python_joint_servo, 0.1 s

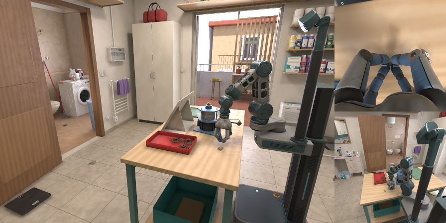R joints -48 19 0 141 0 39 -8, 384 242 32, 0 0 -100, 80 60 0, 12, tips 0 -16 155, 16 0 154, 0 15 154, -15 0 155. Torso joints 581. Base. Camera 291 1434 585, 36 -88 -29, -93 -38 -1
arm.servo_j([-0.839, 0.329, 0.003, 2.465, 0.001, 0.674, -0.133])
arm.gripper.move(0.012)
arm.move_thumb(0.000, -0.016, 0.155)
arm.move_index(0.016, 0.000, 0.154)
arm.move_middle(0.000, 0.015, 0.154)
arm.move_ring(-0.015, 0.000, 0.155)
torso.move(0.581)
base.move(0.000, 0.000, 0.000)

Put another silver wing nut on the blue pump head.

arm.servo_j([-0.828, 0.336, -0.117, 2.401, 0.001, 0.859, -0.116])
arm.gripper.move(0.000)
arm.move_thumb(0.000, -0.015, 0.154)
arm.move_index(0.011, 0.000, 0.152)
arm.move_middle(0.000, 0.010, 0.152)
arm.move_ring(-0.010, 0.000, 0.152)
